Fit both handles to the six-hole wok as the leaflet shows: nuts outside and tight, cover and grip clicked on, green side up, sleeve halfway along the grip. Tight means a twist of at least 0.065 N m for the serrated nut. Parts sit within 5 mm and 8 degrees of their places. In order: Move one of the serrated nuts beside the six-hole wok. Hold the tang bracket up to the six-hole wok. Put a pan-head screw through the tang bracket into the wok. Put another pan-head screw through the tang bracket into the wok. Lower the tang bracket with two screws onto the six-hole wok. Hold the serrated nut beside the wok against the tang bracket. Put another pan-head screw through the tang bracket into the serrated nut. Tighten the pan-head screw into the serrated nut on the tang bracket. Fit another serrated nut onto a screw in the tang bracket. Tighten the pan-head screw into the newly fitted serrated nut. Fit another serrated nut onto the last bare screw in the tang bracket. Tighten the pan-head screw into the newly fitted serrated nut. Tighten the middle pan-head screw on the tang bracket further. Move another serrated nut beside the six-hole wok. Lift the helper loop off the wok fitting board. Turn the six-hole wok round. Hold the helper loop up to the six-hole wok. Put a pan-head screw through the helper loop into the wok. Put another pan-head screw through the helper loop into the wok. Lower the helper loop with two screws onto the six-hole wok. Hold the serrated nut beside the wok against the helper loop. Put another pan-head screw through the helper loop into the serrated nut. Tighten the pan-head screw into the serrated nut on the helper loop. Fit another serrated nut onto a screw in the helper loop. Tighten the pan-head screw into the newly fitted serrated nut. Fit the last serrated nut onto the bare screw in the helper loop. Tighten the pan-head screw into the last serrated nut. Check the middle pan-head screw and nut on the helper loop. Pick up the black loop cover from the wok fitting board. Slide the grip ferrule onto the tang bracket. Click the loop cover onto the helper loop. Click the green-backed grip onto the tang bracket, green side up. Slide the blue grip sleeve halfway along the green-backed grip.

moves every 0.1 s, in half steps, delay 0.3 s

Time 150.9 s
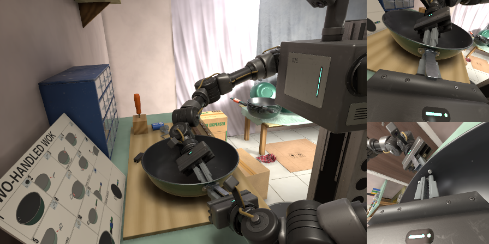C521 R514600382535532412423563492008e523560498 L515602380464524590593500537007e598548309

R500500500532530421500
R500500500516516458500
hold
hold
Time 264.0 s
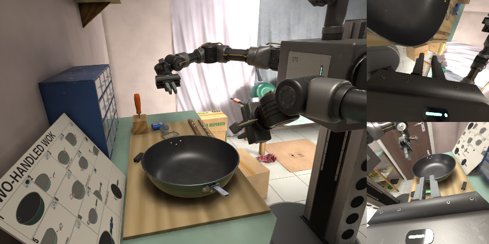C521 R485557489527528408404500472012e534526580 L541576422478562575486422561020e588529313

L481512568489478467500e416466585
L481512568488478468500e421466592
L480512567487478471500
L480514567487476471500
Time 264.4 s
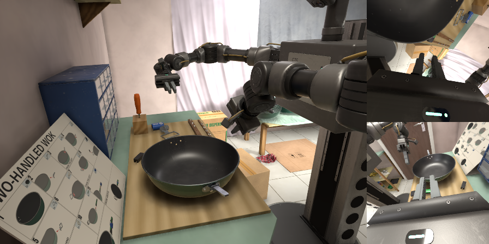C521 R485557489527528408404500472012e534526580 L537578436483572567460433562020e569522328

L478512567487476473500
L478512567487474473500
L480512567486474474500
L480512567484474474500
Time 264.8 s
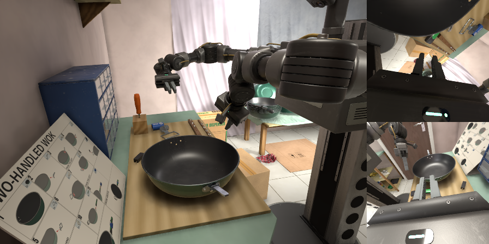C521 R485556489527528408404500472012e534526580 L533581449489581558437450559020e554516347

L480512567485474476500
L478512567485472476500
L479512565484472479500e482486610
L480512567484472479500
